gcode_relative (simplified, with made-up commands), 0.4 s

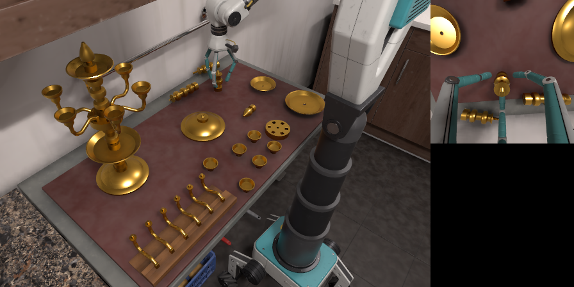R 557 -93 58, 0 0 -100, 50 86 0, 58, tips 0 -36 200, 31 18 200, -31 18 200. Base. Camera -207 698 791, 50 -51 -70, -71 -70 1

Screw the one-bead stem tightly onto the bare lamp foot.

G91 G1 X0.0 Y0.0 Z0.0 A0.0 B0.0 C0.0 S36.3
M100 (thumb) 0.0 12.0 -0.1
M100 (index) -11.1 -5.8 0.1
M100 (middle) 12.0 -5.7 0.1
